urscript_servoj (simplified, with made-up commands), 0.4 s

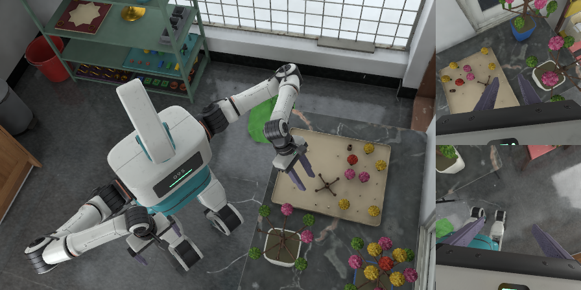R joints 147 50 -106 118 -45 98 -113, 300 -199 329, 0 0 -100, 0 -100 0, 128. L joints 123 72 -93 126 -91 95 -115, 438 326 280, 47 9 -88, 23 -97 2, 51. Torso joints 246. Base. Camera 865 -186 1671, -47 23 -85, 63 76 -14
right: servoj([2.5723, 0.8667, -1.8583, 2.0661, -0.7835, 1.7171, -1.9770])
right: rq_move(0)
left: servoj([2.1520, 1.2622, -1.6292, 2.1906, -1.5897, 1.6499, -2.0015])
left: rq_move(154)
set_torso([0.246])
set_base([0.000, 0.000, 0.0000])

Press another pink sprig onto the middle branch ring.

right: servoj([2.5723, 0.8655, -1.8585, 2.0659, -0.7839, 1.7173, -1.9766])
left: servoj([2.0452, 1.4577, -1.6617, 2.0827, -1.7031, 1.5833, -2.2350])
set_base([0.000, 0.000, -0.0001])
